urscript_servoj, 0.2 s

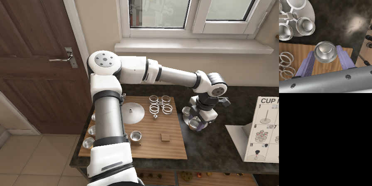R joints -4 107 98 113 77 77 -18, 524 -357 124, 0 0 -100, -100 -3 0, 52. Torso joints 639. Base. Head -15 43. Camera 250 -22 636, 71 -19 -68, -26 -97 0
servoj([-0.0733, 1.8752, 1.7020, 1.9711, 1.3392, 1.3396, -0.3089])
rq_move(133)
set_torso([0.639])
set_base([0.000, 0.000, 0.0000])
set_head([-0.2632, 0.7494])

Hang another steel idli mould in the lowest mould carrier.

servoj([0.0636, 1.8704, 1.7006, 1.8042, 1.3128, 1.3796, -0.2822])
rq_move(153)
